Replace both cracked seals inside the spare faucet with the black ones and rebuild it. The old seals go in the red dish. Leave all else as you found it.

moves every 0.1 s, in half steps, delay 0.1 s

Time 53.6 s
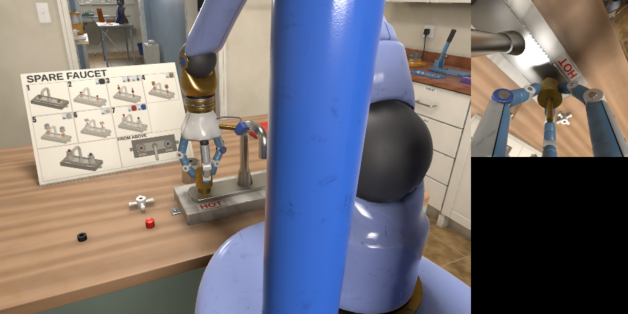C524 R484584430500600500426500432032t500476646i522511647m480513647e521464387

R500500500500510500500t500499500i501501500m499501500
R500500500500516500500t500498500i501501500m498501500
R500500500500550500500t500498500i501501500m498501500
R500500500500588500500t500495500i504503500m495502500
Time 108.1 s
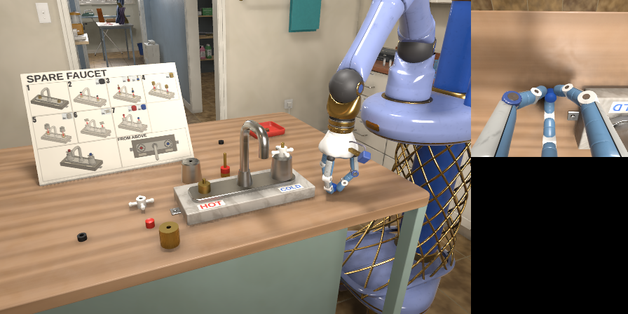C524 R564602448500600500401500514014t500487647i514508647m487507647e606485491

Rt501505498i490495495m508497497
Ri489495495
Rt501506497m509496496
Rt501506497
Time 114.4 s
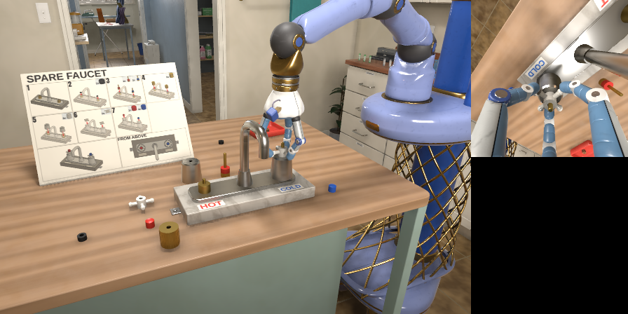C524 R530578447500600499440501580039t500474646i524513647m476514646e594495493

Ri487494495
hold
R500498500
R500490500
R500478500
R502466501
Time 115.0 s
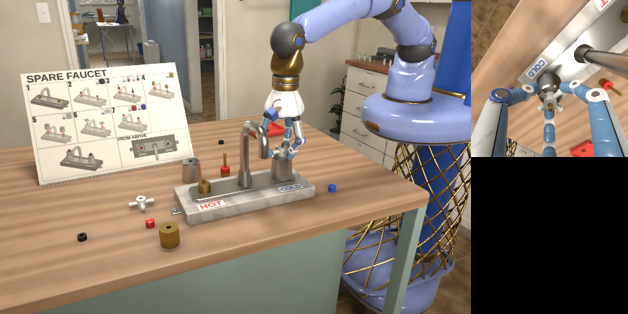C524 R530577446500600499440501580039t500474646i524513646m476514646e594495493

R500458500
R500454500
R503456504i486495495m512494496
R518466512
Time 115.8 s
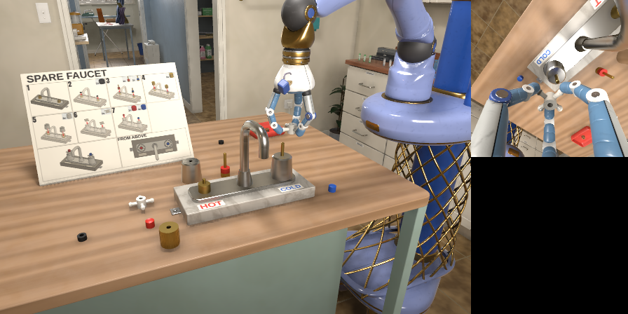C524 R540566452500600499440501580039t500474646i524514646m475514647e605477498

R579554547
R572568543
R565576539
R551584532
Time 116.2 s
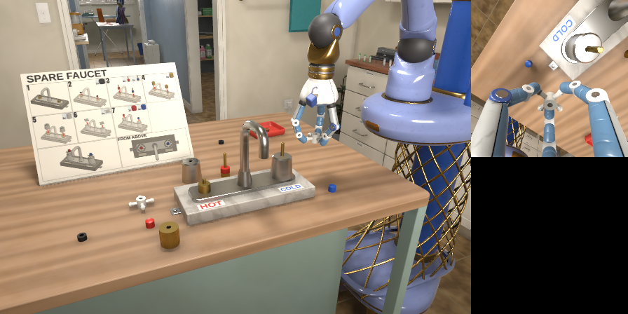C524 R556578462500600499440501580039t500474646i524514646m475514647e612470500

R540586523502500501500
R522578514
R512564507
R505544503
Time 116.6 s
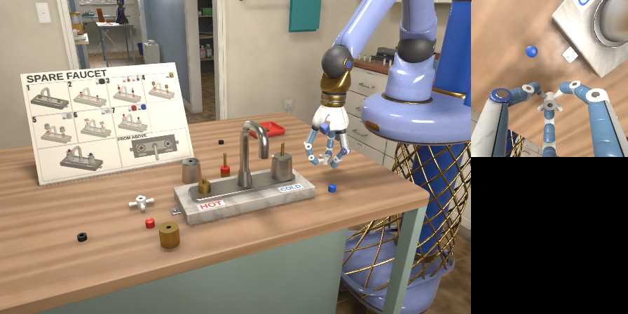C524 R563596466499600500440500580039t500474646i524514646m475514647e610475497

R501528503
R499516502
hold
hold
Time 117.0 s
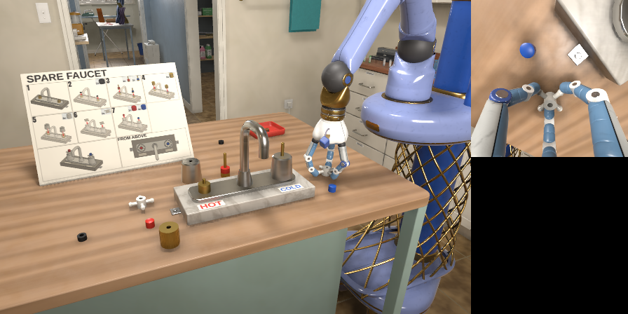C524 R563601467499600500440500580039t500474646i524514646m475514647e609477495

R500500500
Rt500507497i487495495m514495495
hold
hold
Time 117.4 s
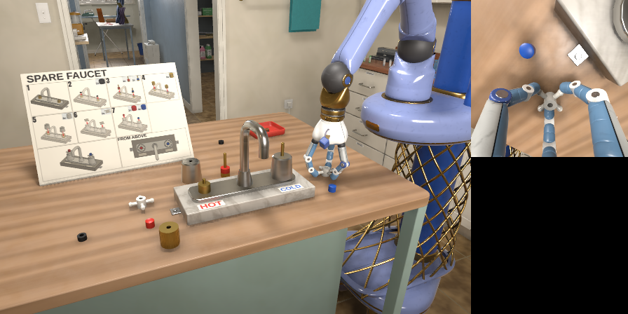C524 R563601467499600500440500580039t500474646i524514646m475514647e609477495

R500500500500498500500t500504499i493497498m507497498
Rt500500501i500499500m500499500
Rt500499500i501500500m499500500
R500498500t500498500i501501500m498501500
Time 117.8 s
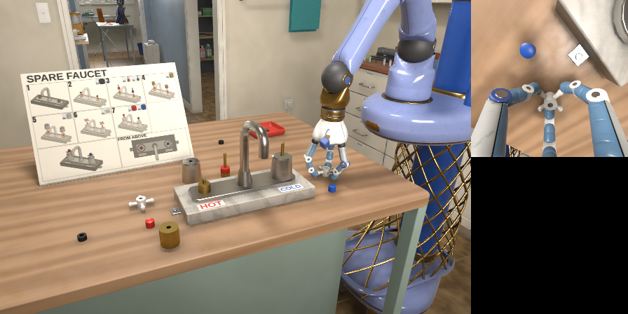C524 R563601467499600500439500579040t500473646i524514647m475514647e609477495

R500490500500502500500t500498500i501501500m498501500
R500480500t500497500i502502500m498501500
R500470500t500491500i507504500m494504500
R500460500500498500500t500490500i508504500m494504500
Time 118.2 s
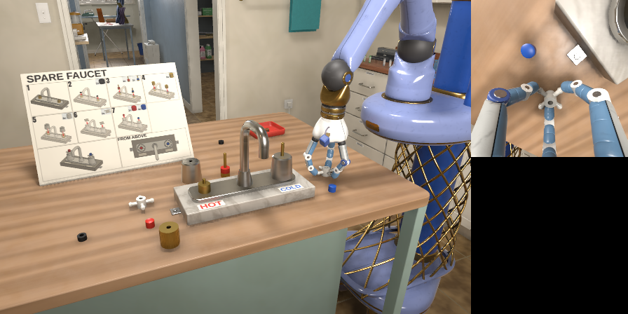C524 R563599467499600500440500580046t500470647i527515647m472516647e610475497

R496452498500486500500
R492446498500472500500
R480434491501466498500
R468426483501466498500
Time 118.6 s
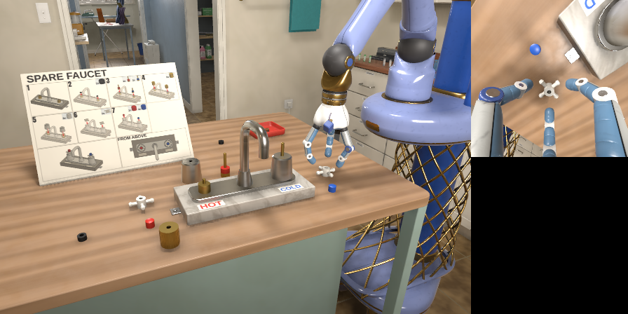C524 R562588466499600500429500571061t500461647i534519647m467519647e612470501

R455426474500464500500
R440432468500464500500
R431442463501466498500
R426452461500466500500
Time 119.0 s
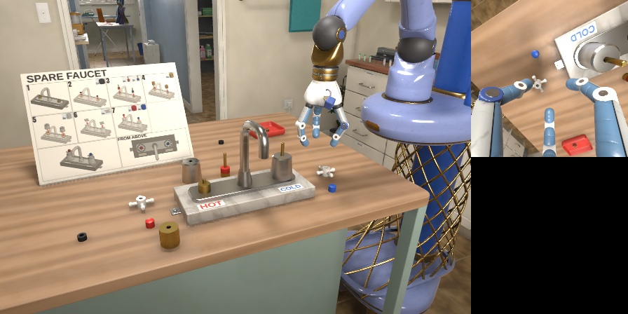C524 R551572460500600500413500550062t500461647i534519647m466519647e607472503

R424464460500466500500
R426478461500466500500
R437500464500466500500
R454518476499468502500
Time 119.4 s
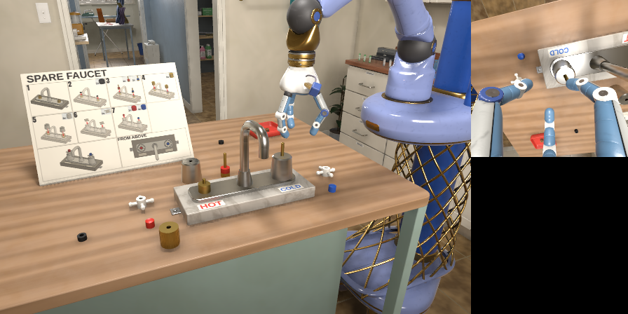C524 R536566452501600500404501526062t500461647i534519647m466519647e596484499

R475528487499478502500
R491532495
R498532499
R500530500
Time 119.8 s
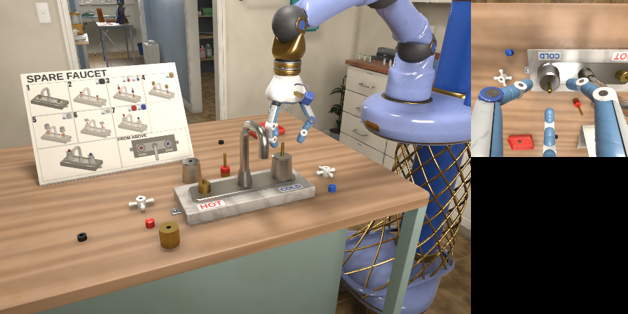C524 R531572449500600500401500514062t500461647i534519647m466519647e593490498

R500520500
R500512500
hold
hold
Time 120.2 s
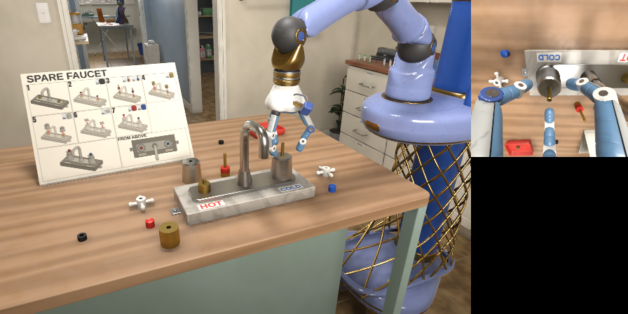C524 R531576449500600500401500514062t500461647i534519647m466519647e593491497

hold
hold
hold
R502514501
R502528501
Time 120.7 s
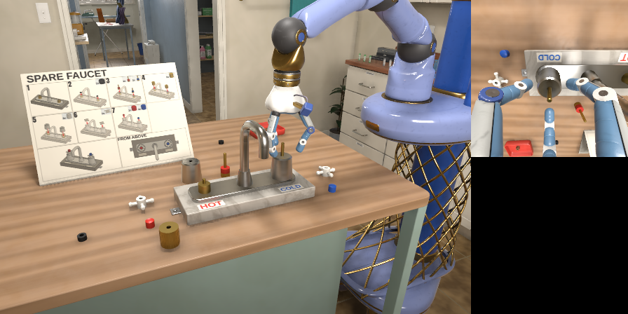C524 R531577449500600500401500514062t500461647i534519647m466519647e593491497

R500536500
R500538500
R502530501
R502518501
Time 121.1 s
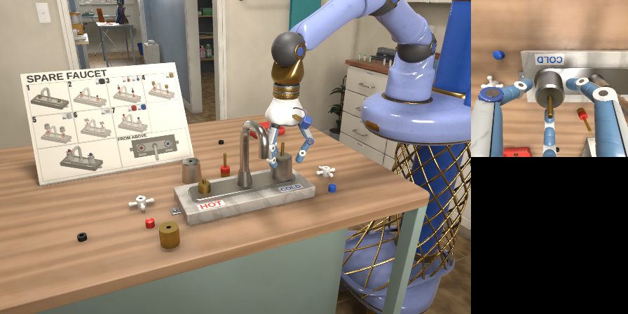C524 R531584449500600500401500514062t500461647i534519647m466519647e592494496

hold
hold
hold
Rt500505500i495498500m505497500
hold
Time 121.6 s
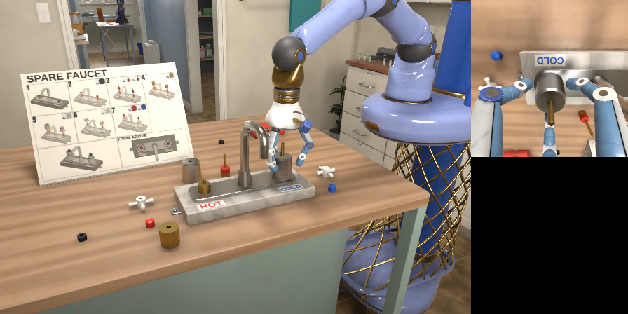C524 R531585449500600500401500514060t500462647i534519647m467519647e592494496

Rt500505500i495497500m505497500
Rt500505500i495497500m505497500
R500500500t500505500i495497500m505497500
Rt500505500i495497499m501499499
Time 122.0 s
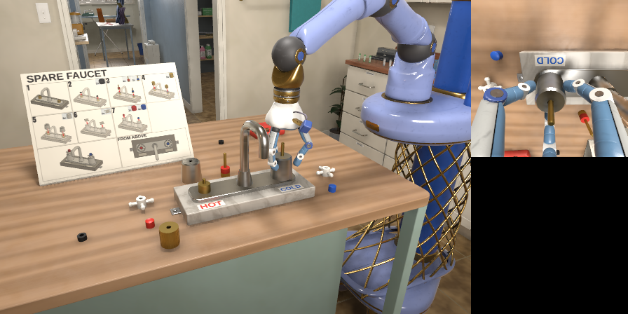C524 R531585449500600500401500514048t500469647i528516647m472516647e592494496

Rt500502500i499500499
Rt500503499i494497498m507497498
Rt500506498i490495497m512494497
Rt500509497i487493495m515492495
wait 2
R500488500i487494496
R500472500
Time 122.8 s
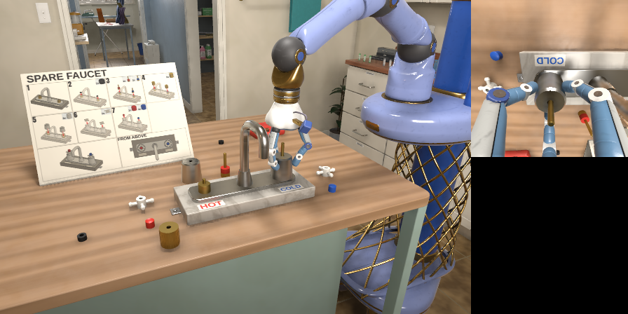C524 R531585449500600500401500514045t500471646i527515646m473515647e592494496

R499454502
R501442503
R502428501
R500420500
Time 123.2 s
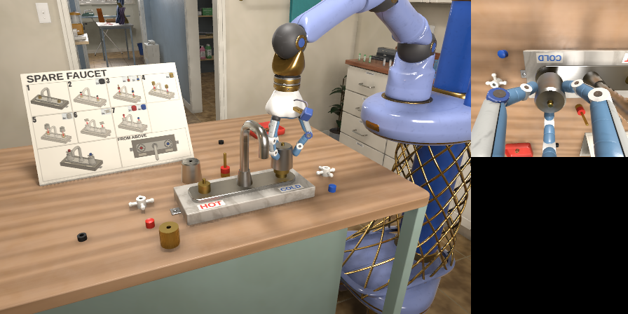C524 R531575450500600500401500514045t500471646i527515647m473515647e593489498

R500426500
R498440504
R494458520
R486476540
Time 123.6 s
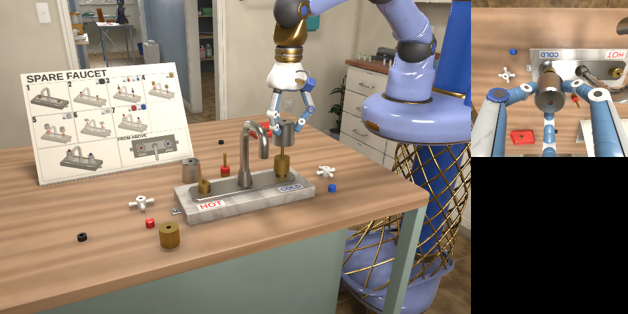C524 R531561450500600500401500514045t500471646i527515647m473515647e595485500

R479500561
R474522574
R471542580
R471554580
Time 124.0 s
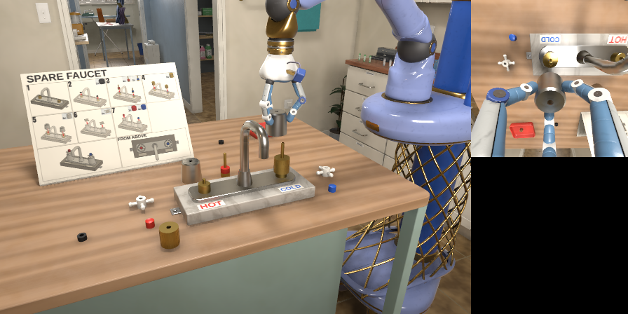C524 R526562463500600500401500514045t500471646i527515647m473515647e593481507

R474566574
R478574563i487495496m513494496
R483582550
R487582536
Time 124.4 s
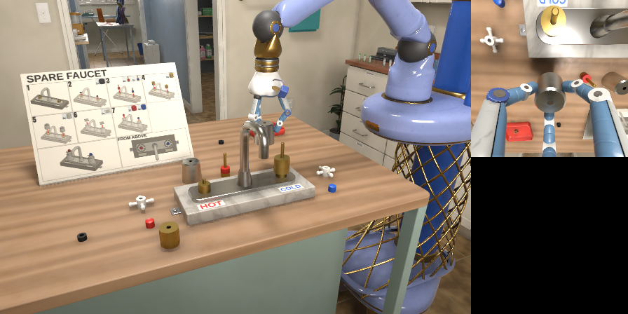C524 R521577478500600500401501514045t500471646i527515647m473515647e588484511

R492572523
R497560510
R500542504
R499528502
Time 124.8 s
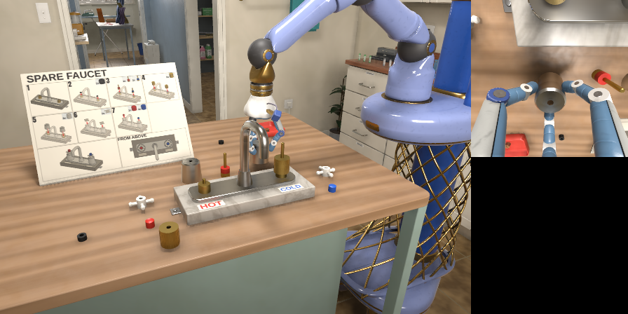C524 R520592482501600500401501514045t500471646i527515647m473515647e584489511

R500514500
R500506500
hold
hold
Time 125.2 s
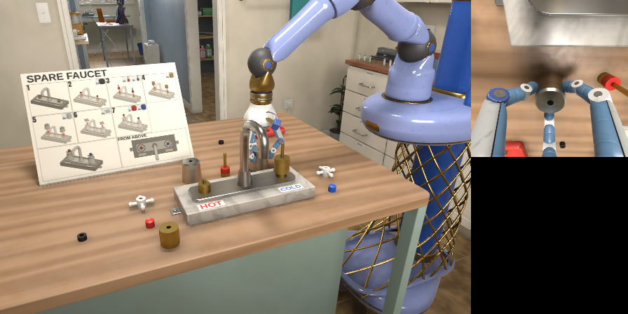C524 R520595482500600500401500514045t500471646i527515647m473515647e583490510

Rm514495495
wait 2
R500500500t500504499i493497498m507497498
R500500500500498500500t500499500i499500500m500499500
R500500500500500500500i501501500m499500500
R500498500t500498500i501501500m499501500
R500488500t500498500i502501500m498501500
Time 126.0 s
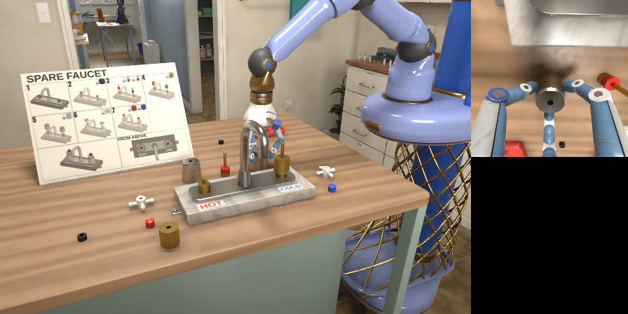C524 R520595482500600500401500514048t500469647i528516647m471516647e583490510

R500474500t500497500i502501500m498502500
R502460501t500493500i505503500m495503500
R503450499500504500500
R503442495500518500500
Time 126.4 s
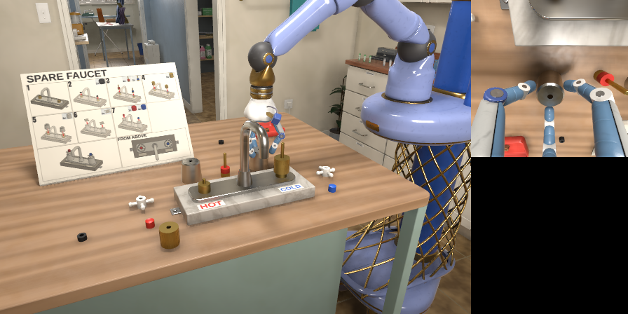C524 R520589482500600500401500514056t500464647i531518647m468518647e585486511

R505438487500532500500t500498500
R512434465500538500500
R520432445498538499500
R526438426500538500500
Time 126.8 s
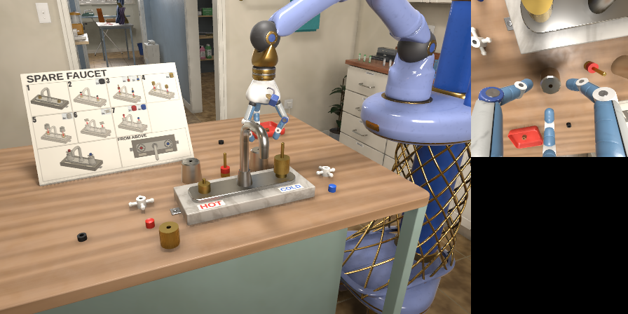C524 R521575477500600499407500537062t500461647i534519647m466519647e591482509

R530448414500540500500
R534464407500540500500
R534482411498540499500
R527502428498540499500
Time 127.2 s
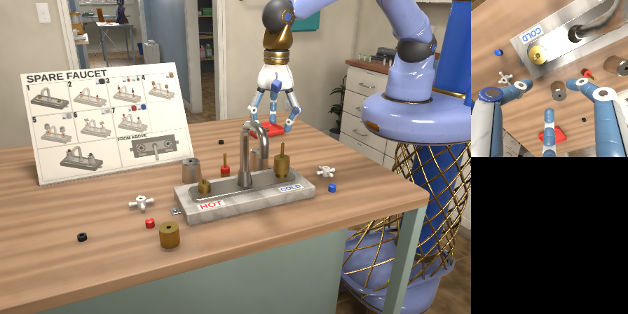C524 R528565459499600500422500562062t500461647i534519647m466519647e596484500

R519520447498536499500
R509532471500522500500
R503538490500508500500
R500536500
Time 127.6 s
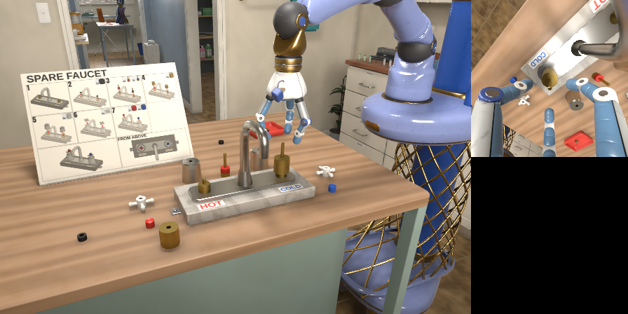C524 R531570449500600500436500577062t500461647i534519647m466519647e596489495

R499534502
R500524500
R500512500
R499504502
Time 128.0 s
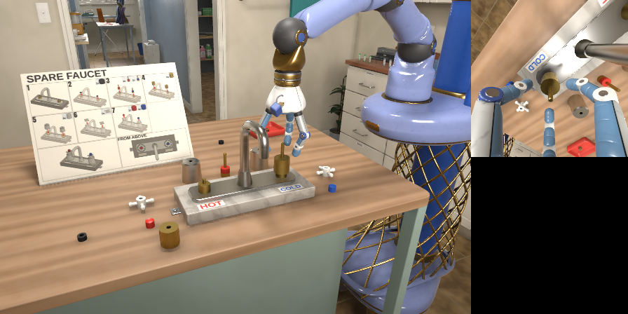C524 R531576449500600500437500577062t500461647i534519647m466519647e595491494

R499502502
hold
hold
hold
R500510500t500505500i495497500m505497500
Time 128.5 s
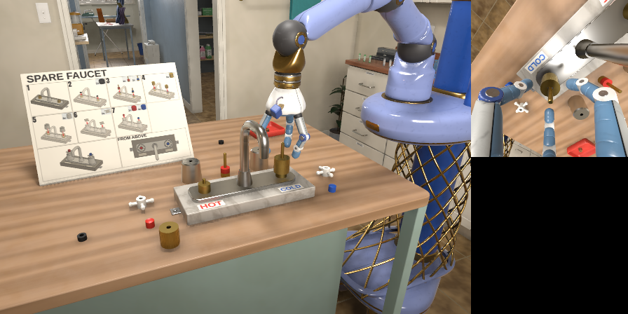C524 R531577449500600500437500577062t500461647i534519647m466519647e595491495

R500522500
R500530500t500505500i495497500m505497500
R500530500i496498499m504498499
R500524500t500506498i492495497m508496497
